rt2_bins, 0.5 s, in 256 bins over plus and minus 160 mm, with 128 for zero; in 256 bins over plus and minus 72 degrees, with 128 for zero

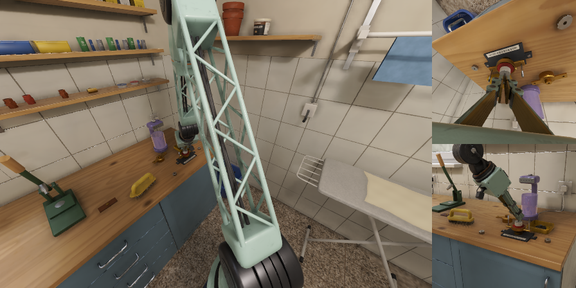R 724 -355 99, 56 -28 -78, 45 89 0, 4. Base. Camera 35 142 713, 51 -63 -58, -78 -63 0

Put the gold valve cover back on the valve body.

0 128 128 126 128 128 128 226 128 128 128
